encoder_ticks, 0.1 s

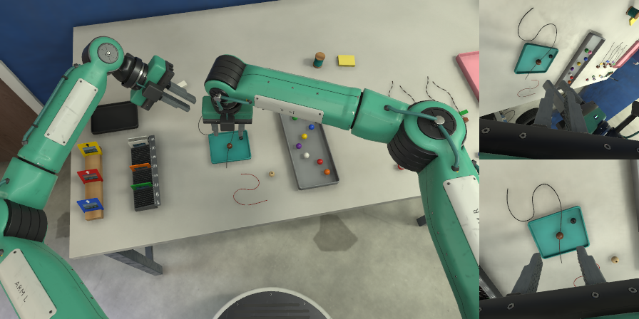R joints 90 -5 -95 65 -87 85 70, 617 149 101, -1 1 -100, -1 -100 -1, 50. L joints 70 48 -62 77 121 -83 47, 660 244 164, -11 -75 -65, 42 -63 66, 16. Torso joints 632. Camera 204 126 863, 40 -1 -92, -1 -100 0
3077,1990,962,2784,1060,3011,2847,50,2842,2592,1337,2924,3429,1099,2588,16,632

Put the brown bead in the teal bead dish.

done
